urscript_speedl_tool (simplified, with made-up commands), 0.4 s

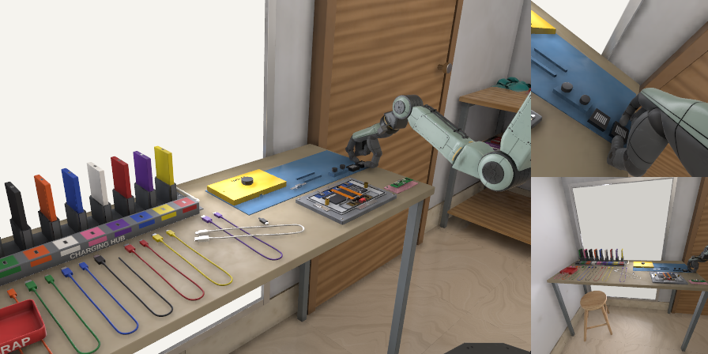R 331 583 1468, -2 100 3, -65 -4 76, 12, tips 22 34 129, 23 77 130, 8 54 76, -14 52 67. Base. Camera 1388, 1 39 92, 100 -1 0

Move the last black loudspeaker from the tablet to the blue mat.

speedl(in_tool([-0.001, 0.000, -0.002, 0.00, 0.00, 0.00]), a=5)
rq_move(223)
set_thumb([0.000, -0.018, 0.007])
set_index([-0.003, 0.021, 0.009])
set_middle([0.000, 0.000, 0.000])
set_ring([0.000, 0.000, 0.000])
set_base([0.000, 0.000, 0.000])
